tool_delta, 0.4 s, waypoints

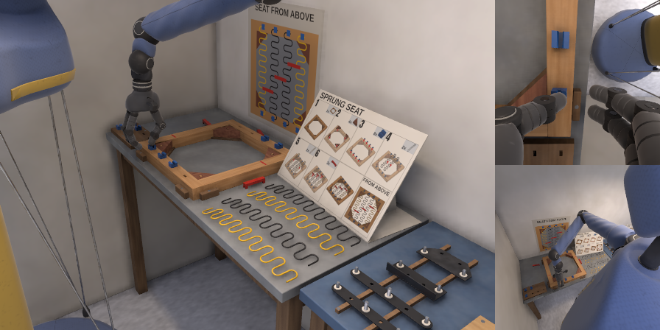R -342 619 1415, -6 100 -4, -82 -7 -57, 29, tips 0 -26 176, 15 25 178, -15 25 178. Base. Camera 696, 0 45 89, 100 0 0

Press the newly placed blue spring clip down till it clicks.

R501499512500500500502t500498501i500500500m500501500 B500500500
